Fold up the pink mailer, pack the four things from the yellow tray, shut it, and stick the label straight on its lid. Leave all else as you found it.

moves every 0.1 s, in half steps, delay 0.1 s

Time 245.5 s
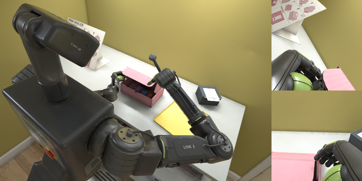C541 R536631419461581543574500567061t515509624i521585626m504585626r487585622l472588609e574619321 L498654461574514566566500425000t519458623i522444626m504445625r487442621l473448609e406667410

R473494536472480488500i500502500r500502500
R473494536472478488500t501498500i500503500m500502500r500503500l501502499
R475496534474478486500
R475496534474480486500t500497500i500502500m500503500r500503500l500504499
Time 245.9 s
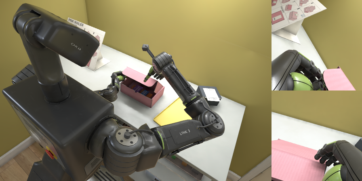C541 R531630426464591519563510577067t515506625i521587626m504587626r487588622l473589609e570612337 L498654461574514565566500425000t519458623i522444626m504445625r487443621l473448609e406667410

R473496536475480488500t500498500
R472496537475478488500t500497500i500503500m500503500r500502500l499504499
R473496536474478486500i500502500
R475496534474480486500t500497500i500503500m500503500r500502500l500502499
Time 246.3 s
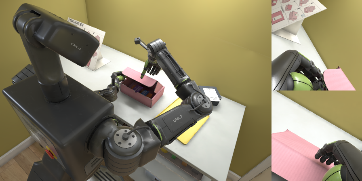C541 R525630433471596495552520583072t515504625i521590626m504590626r487591622l472592608e562604352 L498654461574514565566500425000t519458623i522444626m504445625r487443621l473448609e406667410

R473498533475480488500r500502500
R473502533476482489500
R479514530482486492500
R483528526490492495500
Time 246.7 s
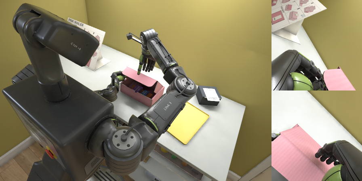C541 R520630440482594472541533585077t515501625i521593626m504593626r487593622l473592608e549597365 L497654461574514565566500425000t519459623i522444626m504445625r487443621l473448609e406667410

R486540524
R488544519e482510513 Lt500491497i499505498m500504499
R492530512e491502508 Lt500496499i500502500m500502500
R498510504e497500503 Lt500501500i500499500m500499500r500499500l500499500
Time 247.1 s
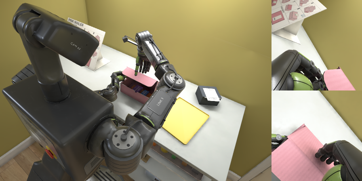C541 R517638446485593467539536585077t515501625i521593626m504593626r487593622l473592608e542599370 L497654461574514565566500425000t519459623i522444626m504444625r487443621l473448609e406667410

Lt501503500i500497500m500497500r500497500l500497500
Lr500499500l500497500
Lt500502500
Lt500502500i500498500m500498500r500498500l500497500
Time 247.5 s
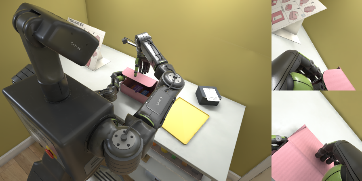C541 R517640447485593468539536585078t515501625i521593626m504593626r487593622l473592608e542599371 L497654461574514565566500425005t519461623i522441626m504441625r487441621l473446609e406667410

Lt498507501i500494500m500493500r500494500l500489500
Ri500499500 Lt497508501l500489500
Li499497500m500497500l500491500
Lt498504500i499499499
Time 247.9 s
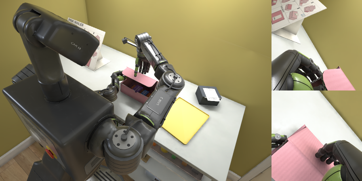C541 R517640447485593468539536585078t515501625i521593626m504593626r487593622l473592608e542599371 L498654461574514565566500425017t518467624i522436626m504435625r487436621l473436609e406667410

hold
Lt499501500
hold
hold
L478496482t499503500i500497500m500496500r500496501l500497500
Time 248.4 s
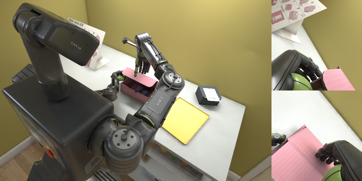C541 R517640447485593468539536585078t515501625i521593625m504593626r487593622l473592608e542599371 L498654461574514565566500425021t516471624i521435625m504435625r487435621l473433609e406667410

L453492470t499506500i500494500m500493500r500493501l500494500
L431490479t500507500i500493500m500493500r500493500l500493500
L425492498500502500500t500505500r500495500e420478508
L443496515496508504500t500505500i500495500m500496500r500495500l500495500e426468520
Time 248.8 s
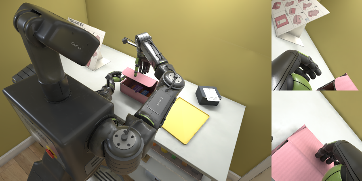C541 R517640447485593468539536585078t515501625i521593625m504593626r487593622l473592608e542599371 L489653457574514565566500425032t515476624i521430625m504429625r487429622l472427609e398666408

L467498523491516511500t500505500i500496500m500496500r500495500l500496500e440468517
Ri501499500 L491500522488522517500r500497500l500497500
L506504521485526519500t500503500i500497500m500497500r500497500l500497500
L512502522485528519500t500502500
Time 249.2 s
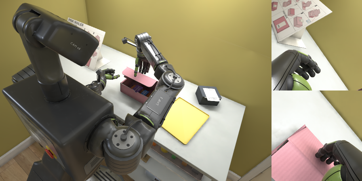C541 R517640447485593468539536585078t515501625i521593625m504593626r487593622l473592608e542599371 L481654461579523556558500418043t515482624i521424625m504424625r487423622l472422609e384659412

L512502522485528519500t500503500i500497500m500497500r500498500l500497500
L513504520485528522500
Ri500499500 L515504522485528522500t500503500i500498500m500497500r500498500l500498500
L515504522484530521500r500498500
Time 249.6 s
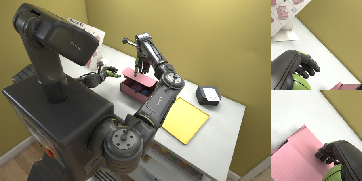C541 R517640447485593468539536585078t515501625i521593625m504593626r487593622l473592608e542599371 L483656466584541536540497408049t515485624i521421625m504421625r487421622l472419609e379650420

L513504520485528519500t500503500i500498500m500498500r500497500l500498500
L513504520485528519500
L515506522484528521500t500502500i500497500m500498500r500497500l500497500e506452536
Ri500499500 L518506519485526519500e514460533
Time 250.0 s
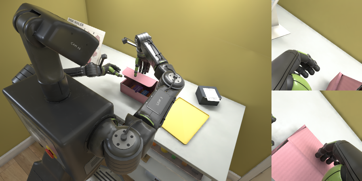C541 R517640447485593468539536585078t515501625i521593625m504593626r487593622l473592608e542599371 L486658470582556512521491403054t515488624i521419625m504419625r487418622l472416609e378640428

L522508518488524517500r500499500e523474528
L535518508491516511500e536500518
L544524500e546516512
L531516496499502501500e531516504
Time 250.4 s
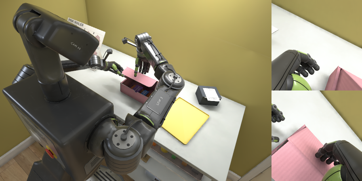C541 R517640447485593468539536585078t515501625i521593625m504593626r487593622l473592608e542599371 L491661474576565494506483402057t515489624i521417625m504417625r487417622l472414609e383635433

L511504498
Lt501501500
hold
Ri500499501
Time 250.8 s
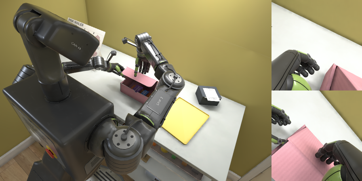C541 R517640447485593468539536585078t515501625i521593625m504593626r487593622l473592608e542599371 L495663474575566492505482402056t514488624i521417625m504417625r487417622l472414609e386637434

Lt501502500
R502500496
Lt502502500
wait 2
R500502494501500499500 L500508497501498501500
R500506494506500497500t500502500i500498500m500498500r500498500l499501500 L497518497t502502501
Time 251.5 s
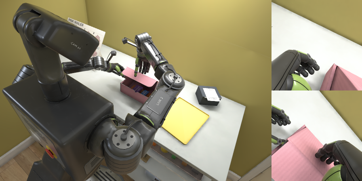C541 R517640447485594468539535585078t515501625i521592626m504593626r487593622l473592608e542599370 L495663474575566493506483402057t515489624i521417625m504417625r487417622l472414609e386637434

R499514493516498494500t500504501i500499500m500499500 L497516497500498500500
R496520490526498487500t500509500i500497500m500498499r500496500l500499500
R493524487532498484500t500513500i500495500m500496499 Lt497500500
R493524487533498486500t500513500i500494501m500496500r500497500l500498501e537520469 L500502497
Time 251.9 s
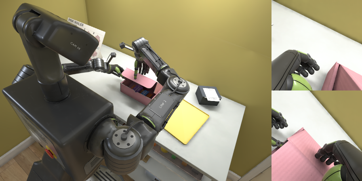C541 R516643446492598481540520589070t515506625i521590626m504591625r487590622l473591608e547601367 L495666474575566493507483402059t518491625i521417625m504417625r487417622l472414609e386638433

R493522490534500487500t500508500i500496500r500496500l500497501e531520472 L500502497t496500499
R495518491536500486500t500503499i500496499m500497500r500494500l500494501e524518478
R496516493535500484500i500497499m500497500r500495500e519522480 Lt495500499
R496516493535500484500t501504500i500496500m500496500r500495500l500495500e516528479 Lt495499500
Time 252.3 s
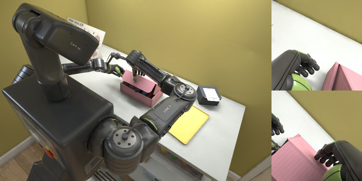C541 R516647445503600507540492591059t514512624i521585625m504586625r487584622l473585610e554605361 L495666474575565493507482402058t518491624i521417625m504417625r487417622l472414609e386638433

R497512494536500486500t501506500i500496500m500495500r500495500l500496500e513526482 Lt494499500
R497514494536500486500i500496500r500496500l500496500 Lt494499500
R499514496536500483500t501505500i500497500m500497500r500496500
R497512497536500483500r500498500 Lt493499500
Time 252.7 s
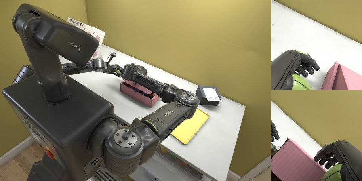C541 R515650445514594532538465586051t514515624i521581625m504581625r487579622l473580610e556611358 L495666474575565493507482402058t517490624i521417625m504417625r487417622l472414609e386638433

R499512499536500486500
R499512499536500486500 Lt493499500
R499518496536500483500e495536491
R495522491535500484500i500499500e492536494 Lt492499499
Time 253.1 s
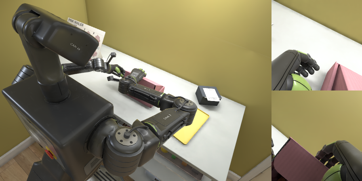C541 R515651446524580554533441574049t515517624i521580625m504580625r487577622l473580610e557618355 L495666474576565493507482402058t517490625i521417625m504417625r487417622l472414609e386638433

R492526488522500491500i500498500
R491528487506500497500t500505500i500494500m500496500r500496500l500496500 Lt492498499
R493520490488500505500
R495512491477500510500r500499500
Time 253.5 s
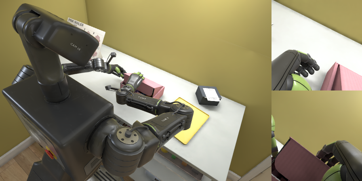C541 R513656444528573563529431567048t515517625i521581626m504579625r487576622l473577610e555624354 L495666474576565493507482402058t516490624i521417625m504417625r487417622l472414609e386638433

R497504494483500508500t500505499r500499500 Lt491498499
R500502497493500504500 L499504499
hold
Rr500498499
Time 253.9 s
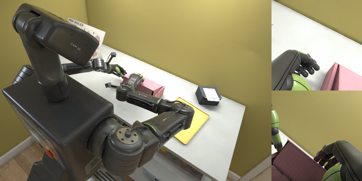C541 R513658443524580555533440573046t515519624i521580626m504579625r487575622l472576610e555623354 L495665474576565493507482402058t516490624i521417625m504417625r487417622l472414609e386638433

R500500497497500500500 Lt491497500
R500500497486500505500r500499500e504482504 L496500498
R500498497474500510500 L494496500
R502496496467500514500t499501500i500495499m500497499 L493492501
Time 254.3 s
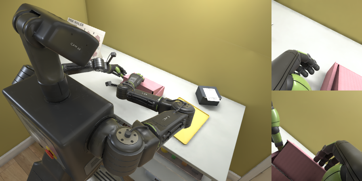C541 R513657443522584550534446577043t515521624i521579626m504578625r487574622l473576610e556622355 L495665474576565493507482402057t515489625i521417625m504417625r487417622l472414609e386638433

R500498494465500516500t500501500i500497500m500498500r500499500 L491488502
R500496494467500514500t501504500i500495500m500496500l500497500 L491486502
R500498494467500514500e497474511 L493486504t496497499
R502498496467500514500t500501500i500497500l500499500 L491484502t499497499
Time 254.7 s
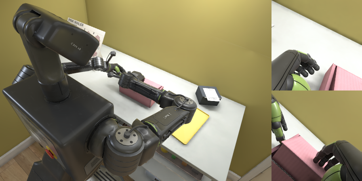C541 R512657441512595528538470587039t515524624i521577626m504577625r487574622l472574610e556617356 L494664474575566493507482402058t509490624i521417625m504417625r487417622l472414609e386637433

R502500496467500514500t500495501i500499500m500499500r500502500l500504500 L490482501503500500500t504499500i500501500r500504500l500504500
R499502496473500512500t500492501i500501500m500501500r500504500l500506500 L483480496506502503500t506500500r500501500l500501500
R499504496478500509500 L473480492510506505500t506500500m500501500
R499506496481500509500t500496500 L466478490513508505500t503500500
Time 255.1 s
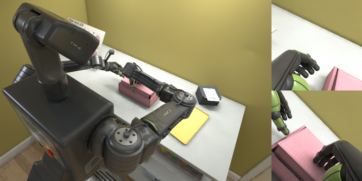C541 R512658441503600507540493591044t515519625i521577626m504577625r487576622l472578610e555613359 L491661475574567495506485401056t513488624i521418625m504417625r487418622l472416609e384635434

R499508496483500508500t500497500i500500499m500501500r500502500l500502499 L464478487514508506500t502499500i500501500l500501500
R499512496483500508500 L464478487514508506500t501500500
R500514497483500508500t500498500i500501500m500501500r500502500l500502500 L464480487513508505500t500498500r500501500
R500514497484500506500 L464480490513508505500t500499500m500501500
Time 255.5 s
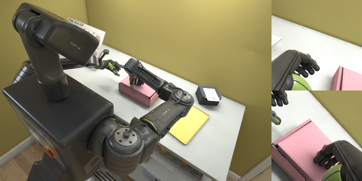C541 R511660440497600493540507591049t515516625i521578625m504580625r487579622l472580609e553612361 L483657472571570497501495400055t515488624i521419625m504418625r487418622l472417609e375630432

R499512496484500506500e490498509 L464478490514508506500t500498500i500501500
R500510497484500506500e488496511 L462478489514508506500t500500501m500501500
R500506497486500505500e488496511 L467480487513508505500
R499504496490500504500i500499500 L479486492
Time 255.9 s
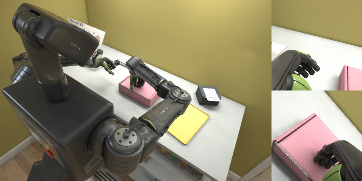C541 R511662439492598482539519590050t515515625i521580625m504579625r487579622l472582609e551612363 L475653471568573500495505400053t515487625i521419625m504419625r487419622l472417609e367623430

L493496495501502501500
L501498499
Ri500497500
R500500494 L501496499501502501500t500500499r500501500l500501500
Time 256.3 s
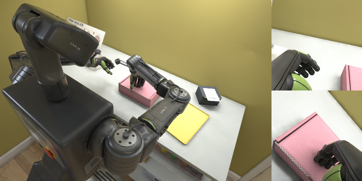C541 R511662440491598480539522589051t515515625i521580625m504579625r487579622l472582609e550612364 L473652470567574501493507400053t515487625i521419625m504419625r487419622l472417609e364620429

R505474490 L506486497506514503500t500495499i500503500m500501500
R515444489501498499500t500498500i500499501m500502500r500502500l500502500 L512476495511528506500t500500499i500501500m500501500r500502500l500502500
R536438486509498498500i500502501 L517468492515534508500t500496500i500503500m500502500
R556452481516496496500t500496500i500504500m500503500r500503500l500503500 L517468492515534508500t500501500i500500501m500501500r500502500l500502500
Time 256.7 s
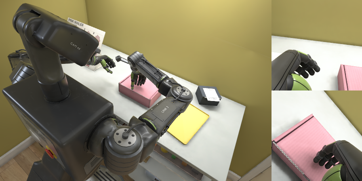C541 R513655438492598481539521590051t515514625i521579626m504580625r487581622l472583609e551609363 L475649470564576496480511403050t515485624i521421625m504420625r487420622l472418610e364619429

R572464477521496497500 L517468492514534509500t500495500i500502500m500501500
R576470476523494495500t500496500i500504500m500503500r500504500l500503500e556494434 L517470492514534509500t500501500i500501500r500502500
R580474475523494495500i500503500e555496427 L517468492512536508500t500496500i500503500m500502500
R579474476523494495500t500496500i500504500m500504500r500504500l501501500e547500430 L516470494512536508500t500500501i500501500m500503500r500502500l501502500
